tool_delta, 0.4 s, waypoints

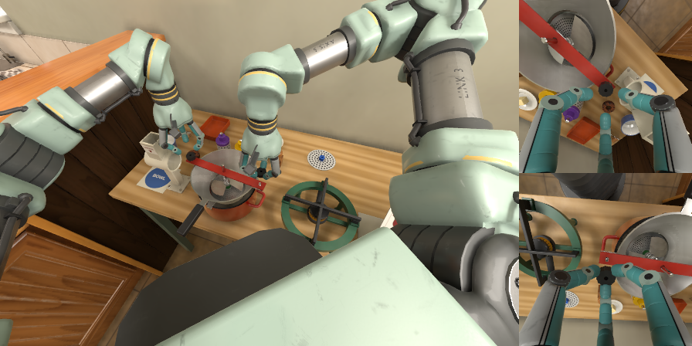R 6 390 308, 0 100 0, -71 0 71, 21, tips 0 -17 146, 16 9 146, -17 10 146. L -220 387 407, 0 100 0, -64 0 -77, 43, tips 0 30 146, 25 -15 146, -26 -15 147. Base. Head -24 52. Camera 605, 0 79 61, 100 0 0

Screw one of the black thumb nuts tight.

R506500501500500493485t500510495i486494493m514492493 L500500500500500500499t500500500i500500500m500500500 B500500500
